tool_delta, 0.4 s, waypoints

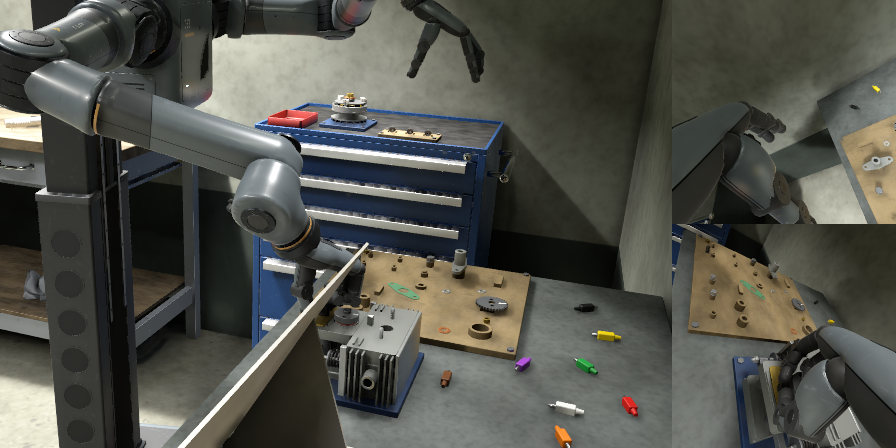R 7 447 933, 2 100 4, 83 -4 55, 0, tips 17 36 107, 25 57 108, 6 44 69, -13 41 61. L 211 159 1392, 0 100 0, -100 0 9, 96, tips 17 13 122, 29 -106 123, 6 -107 125, -18 -107 121. Base. Camera 522, 1 32 95, 100 -4 0

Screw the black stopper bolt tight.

R499501499498499516500t500498500i500501500m500500502r500500502 L501499500 B500500500
